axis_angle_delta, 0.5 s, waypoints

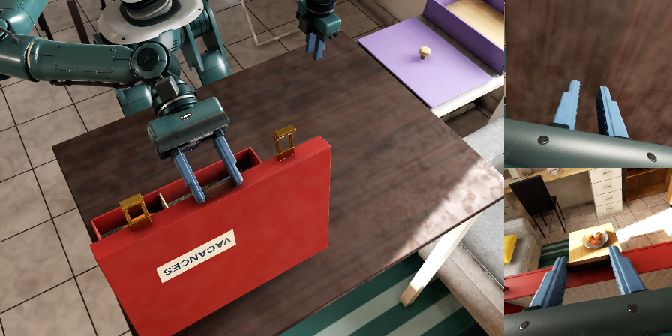R 716 -232 358, 93 -6 -36, -7 -100 0, 50. L 366 247 138, 0 0 -100, 100 -2 0, 22. Base. Camera 1062 -400 924, -49 33 -81, 55 83 0

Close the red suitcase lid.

right position: -4.7 0.4 -1.1; rotation: -0.05 0.99 0.16 4.3; gripper: 4.3
left position: 0.0 0.0 0.0
base: 0.0 0.0 0.0
